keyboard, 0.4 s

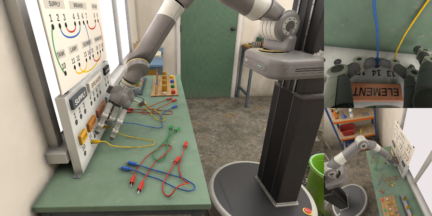R -246 425 816, -51 86 -6, 9 -1 -100, 6, tips 0 -17 159, 30 94 176, 0 12 162, -30 95 177. Camera 479, -2 41 91, 100 4 0

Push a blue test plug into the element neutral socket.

> d16 f7 s2 q6 j1 z13 thumb 0 -4 -1 index 0 17 -9 middle 0 7 -1 ring 0 16 -9
